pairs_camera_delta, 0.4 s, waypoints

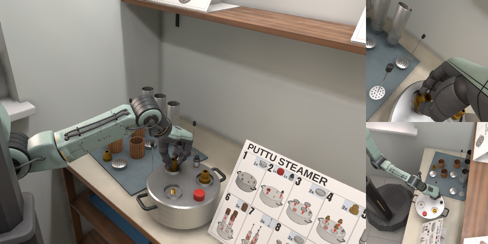R -32 126 1029, -4 87 49, 70 -33 64, 13, tips 18 41 148, 31 73 150, 8 73 150, -14 49 71. Base. Camera 752, 3 -87 -49

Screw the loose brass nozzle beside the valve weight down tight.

position x=+0 y=-1 z=+2 rotation rx=-1.2 ry=+24.2 rz=+13.5 grip=-13 thumb thumb_x=+4 thumb_y=+24 thumb_z=-8 index index_x=-2 index_y=-12 index_z=-4 middle middle_x=+0 middle_y=-12 middle_z=-5 ring ring_x=+0 ring_y=+2 ring_z=-3 | base forward=+0 left=+0 turn_left=-0.1
